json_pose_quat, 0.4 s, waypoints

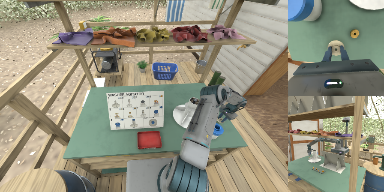R 462 -511 48, 1 1 -100, 97 22 1, 27. Base. Camera 4 144 824, 70 -4 -71, -6 -100 0
{"arm": {"position": [0.462, -0.511, 0.048], "rotation": [0.001, -0.623, -0.782, -0.005], "gripper": 0.027}, "base": [0.000, 0.000, 0.000]}

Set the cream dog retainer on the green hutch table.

{"arm": {"position": [0.461, -0.517, 0.013], "rotation": [-0.005, -0.629, -0.777, -0.005], "gripper": 0.017}}
